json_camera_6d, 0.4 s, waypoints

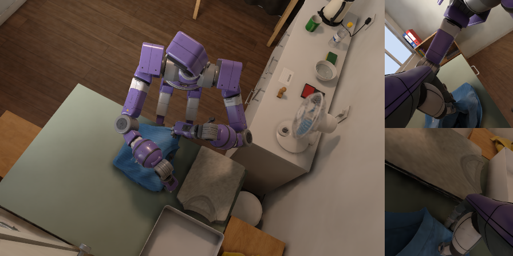R -139 273 1609, -46 14 88, 68 69 24, 32, tips 15 22 124, 21 67 126, 4 70 125, -12 71 122. L -73 22 1538, -32 32 89, 88 44 17, 0, tips 16 -40 125, 21 -51 126, 5 -51 126, -13 -47 122. Base. Camera 2426, 16 -39 -91
{"right": {"position": [-0.139, 0.273, 1.609], "rotation": [0.576, -0.709, 0.407, 0.679, 0.692, 0.245], "gripper": 0.032, "thumb": [0.015, 0.022, 0.124], "index": [0.021, 0.067, 0.126], "middle": [0.004, 0.070, 0.125], "ring": [-0.012, 0.071, 0.122]}, "left": {"position": [-0.073, 0.022, 1.538], "rotation": [0.334, -0.842, 0.424, 0.885, 0.435, 0.166], "gripper": 0.000, "thumb": [0.016, -0.040, 0.125], "index": [0.021, -0.051, 0.126], "middle": [0.005, -0.051, 0.126], "ring": [-0.013, -0.047, 0.122]}, "base": [0.000, 0.000, 0.000]}

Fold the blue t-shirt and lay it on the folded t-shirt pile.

{"right": {"position": [-0.139, 0.273, 1.609], "rotation": [0.576, -0.709, 0.407, 0.679, 0.692, 0.245], "gripper": 0.018, "thumb": [0.015, 0.028, 0.124], "index": [0.021, 0.057, 0.126], "middle": [0.004, 0.062, 0.125], "ring": [-0.012, 0.062, 0.122]}, "left": {"position": [-0.073, 0.022, 1.538], "rotation": [0.334, -0.842, 0.424, 0.885, 0.435, 0.166], "gripper": 0.000, "thumb": [0.020, -0.076, 0.105], "index": [0.019, -0.028, 0.114], "middle": [0.005, -0.040, 0.119], "ring": [-0.013, -0.048, 0.121]}, "base": [0.000, 0.000, 0.000]}
